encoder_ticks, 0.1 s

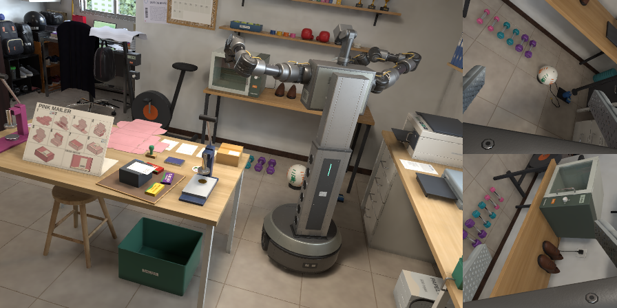R joints 122 55 -100 135 -39 -15 38, 514 -147 488, 62 63 -47, 33 33 88, 110. L joints 80 125 -57 116 -52 37 -68, 313 583 479, 75 -33 -57, -11 -92 39, 110. Torso joints 778. Base. Camera -2005 832 914, 90 -11 -42, -7 -99 13
3434,2673,906,3589,1603,1876,2483,110,2959,3469,1397,3369,1454,2465,1274,110,778,0,0,2048

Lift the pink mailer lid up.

3432,2670,905,3587,1604,1876,2482,110,2958,3467,1396,3367,1454,2464,1273,110,778,40,2,2114
